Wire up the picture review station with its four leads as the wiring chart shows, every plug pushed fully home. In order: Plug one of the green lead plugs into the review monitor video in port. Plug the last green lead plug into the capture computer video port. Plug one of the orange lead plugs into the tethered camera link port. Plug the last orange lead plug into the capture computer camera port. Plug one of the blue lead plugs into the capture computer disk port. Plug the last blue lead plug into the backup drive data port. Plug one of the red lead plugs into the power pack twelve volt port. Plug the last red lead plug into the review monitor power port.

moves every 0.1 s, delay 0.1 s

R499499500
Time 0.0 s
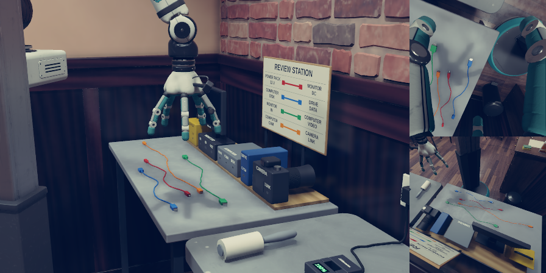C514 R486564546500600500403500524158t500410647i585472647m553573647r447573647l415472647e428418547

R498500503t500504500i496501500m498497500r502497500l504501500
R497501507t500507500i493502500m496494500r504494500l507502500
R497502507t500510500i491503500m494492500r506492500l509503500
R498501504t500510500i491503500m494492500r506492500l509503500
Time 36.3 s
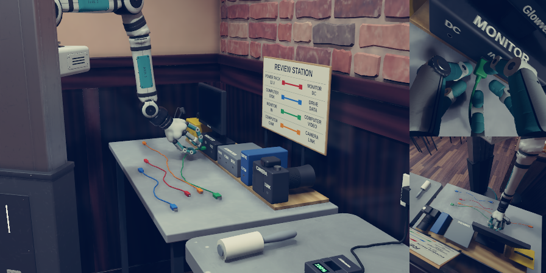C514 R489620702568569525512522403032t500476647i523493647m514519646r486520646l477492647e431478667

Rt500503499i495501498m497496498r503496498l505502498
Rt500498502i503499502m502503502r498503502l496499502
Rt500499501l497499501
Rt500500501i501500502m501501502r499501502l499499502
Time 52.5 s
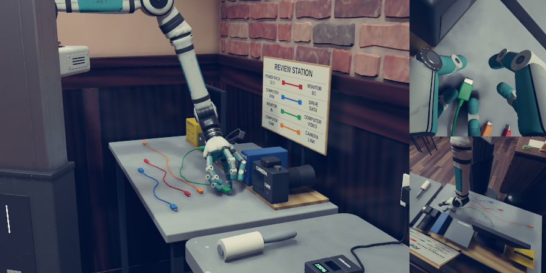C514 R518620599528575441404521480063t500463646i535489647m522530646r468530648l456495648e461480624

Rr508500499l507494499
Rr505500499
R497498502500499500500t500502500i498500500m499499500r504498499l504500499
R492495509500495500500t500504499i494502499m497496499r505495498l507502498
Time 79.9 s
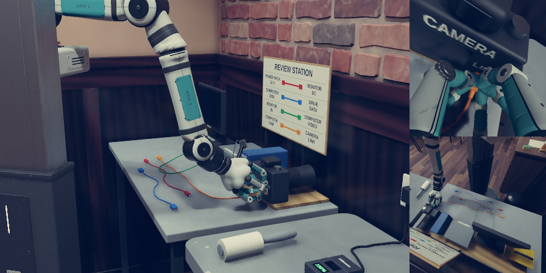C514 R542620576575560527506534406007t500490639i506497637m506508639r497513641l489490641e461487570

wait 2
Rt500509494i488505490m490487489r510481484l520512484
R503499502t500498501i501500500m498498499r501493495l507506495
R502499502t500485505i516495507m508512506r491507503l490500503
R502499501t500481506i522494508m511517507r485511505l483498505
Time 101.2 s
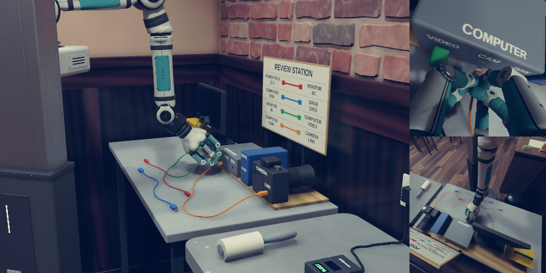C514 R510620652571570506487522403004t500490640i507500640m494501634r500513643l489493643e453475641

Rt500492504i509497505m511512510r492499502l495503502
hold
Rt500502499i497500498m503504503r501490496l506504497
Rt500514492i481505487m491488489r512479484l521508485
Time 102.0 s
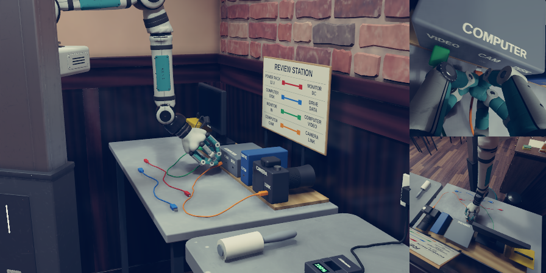C514 R508620651570571506486522403003t500491640i507500639m494501634r501513642l489493643e453474641

R477502485500500504500t500497501i502499501m506505506r496492497l503506497
R476502485500500504500t500491504i510497505m511512510r491499502l495503502
R477502485500500504500m511512510
R479504486500500504500t500495503i505498503
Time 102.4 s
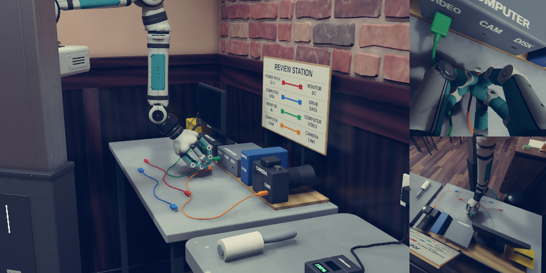C514 R499621645566575506485521403005t500487642i511499642m497502636r497515644l486494644e454473639

R483506488500500503500t500509496i487503493m495495496r508484490l514506491
R488510492t500520488i474507481m485481481r516474478l528511479
R495513497t500521485i472508476m482477475r518471472l531513473
R499511499t500513491i481507484m489486486r514473477l522512481
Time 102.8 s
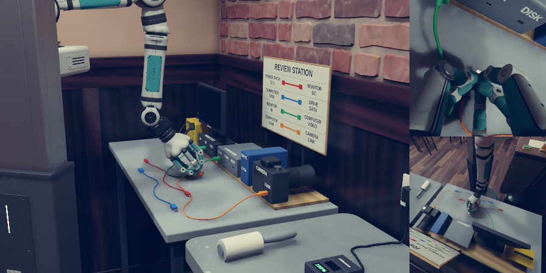C514 R492625641563577506484520403004t500490640i507499640m495502635r499515644l490493642e455476638

Rt500513491i481505484m495489491r510475478l524513479
Rt500513491i481505484m499494499r512479480l526512477
Ri480504484m502499505l525507480
Rt500488508i511493509m520524523r491506507l492496506
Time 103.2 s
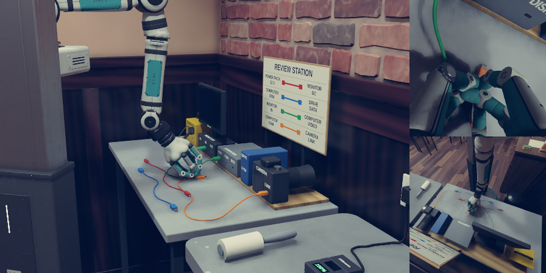C514 R492627640563577506484520403004t500493639i506502638m489490624r499508640l491499641e455477638

Rt500489507i508494507m517520521r493504505l495496504
Rt500493504i504496504m514517518r496500502l499498501
R499500500t500495500i505497501m512518513r495503501l495495501
R500498500t500489501i511495501m513518506r492509501l488495502
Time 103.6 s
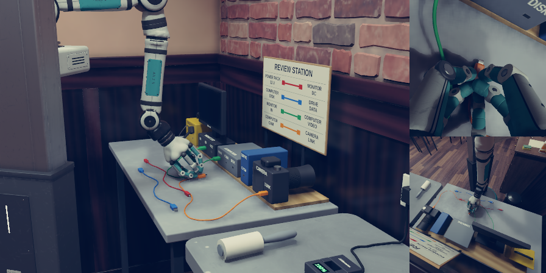C514 R492627640563577506484520403006t500483645i514496645m502502640r493512645l487497644e455477638

R499497500t500486502i515494502m515520504r490513501l483494503
R499496499r491511501
Ri508498501l491497501
R499497499t500498500l494499501
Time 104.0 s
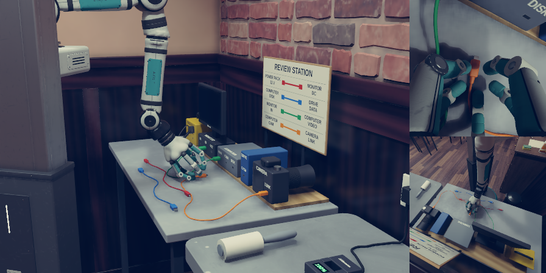C514 R492626641563577506484520403043t500470647i528491647m517523646r483524646l473491646e455476638

R499497499r498502501l495499501
R499497500
R499497500l497500500
R499496499
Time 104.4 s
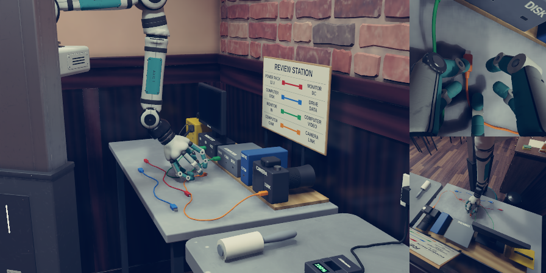C514 R492625641563577506484520403047t500469647i530490647m518525646r481526647l469489647e455475638

R499494499l499501500
R499492499l501501500
R499488500l502500500
R500486500
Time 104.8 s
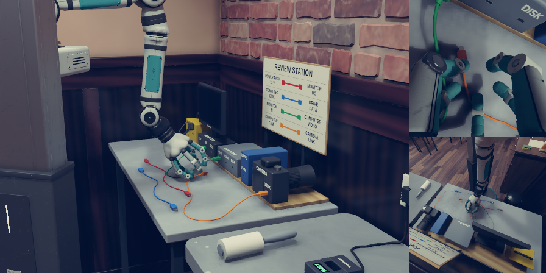C514 R492623640563577506484520403047t500469647i530490647m518525646r481526647l468490647e454472638

R499491499l502500500
hold
hold
hold
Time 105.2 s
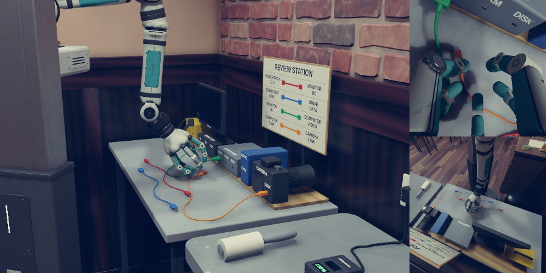C514 R492620640563577506484520403047t500469647i530490647m518525646r481526647l470490647e454470637

hold
hold
R499498500500496500500t500502500i498500500m499498500r501498500l502501500
R499497499499492500500t500505498i493502497m496495498r504494497l507502497
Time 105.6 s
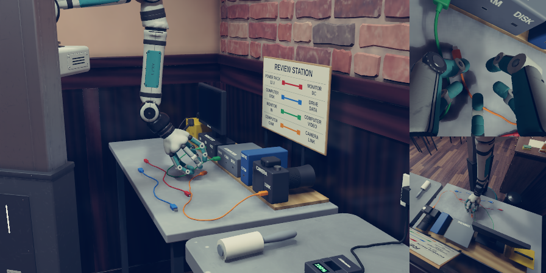C514 R492620640563577506484520403047t500469647i530490647m518525646r481526647l470490647e454470637

R498497498500488500500t500501500i498500500m500499500r501499500l501501500
R498497499500485500500m500500501
R498496499500483500500t500499501r499502501l498499501
R498495499500482500500i501500500
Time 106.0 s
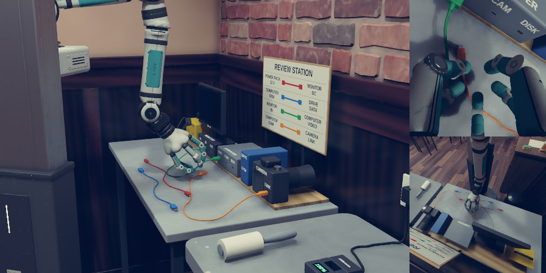C514 R491619641560578518504519402043t500471646i527491647m517524647r483524646l472491646e457468630

R498495498500482500500
R498496498500482500500
R498496499500482500500
R498496500501482500500
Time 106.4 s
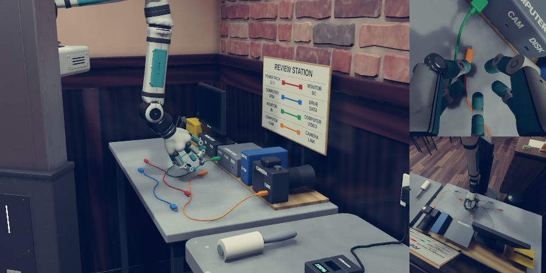C514 R490617641554578531528519406043t500471647i528491646m517524647r483524646l472491646e459467622

R498496499501484501500
R498496498500486501500
R499497499500489500500
R499498500500492500500
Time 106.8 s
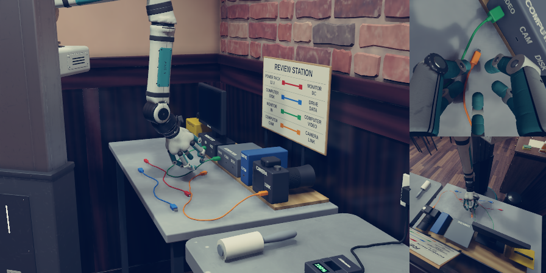C514 R490616641545578544550519415043t500471647i528491646m517524647r483524646l472491646e461465613

hold
hold
hold
hold
hold
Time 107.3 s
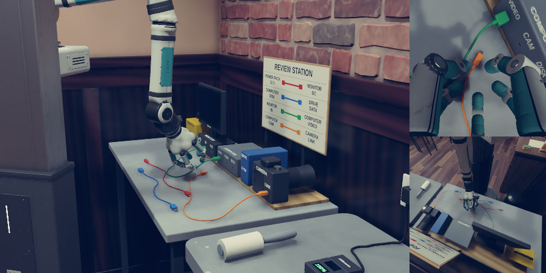C514 R489616641541578547555519419043t500471647i528491646m517524647r483524646l472491646e461465611

R499499501
hold
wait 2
R505504506
R511510513500499499500
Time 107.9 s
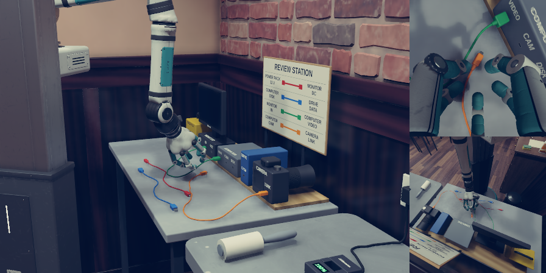C514 R490616642542578547555519419043t500471647i528491646m517524647r483524646l472491646e461466613

R512513515
R511513514500499500500
R509511511
R507509508
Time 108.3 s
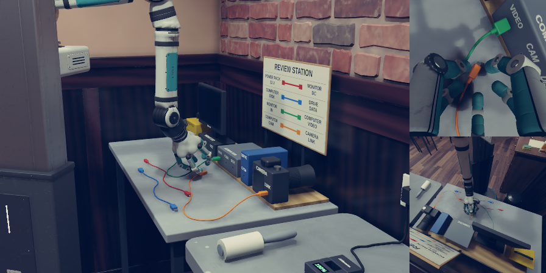C514 R495622648541578547557519420043t500471647i528491646m517524647r483524646l472491646e462472617

R504509506
R504509505t500502500i499500500m498498500r501499500l501501500
R502506503t500505500i496501500m496495500r503496500l505502500
R500502501t500508500i492503500m495493499r505493500l508503500
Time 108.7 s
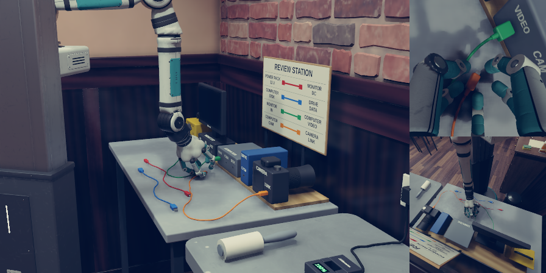C514 R498626651541578547557519420041t500472647i528491646m517523647r483524646l473491646e462476619

R500501500t500508500i490503500r506492500l510503500
R500501500i495502500m497495500r503496500l505502500
R499501500t500505500i495502500m497496500r499500500l499500500
Rt500503498i496501498m498497498r502495497l505503497
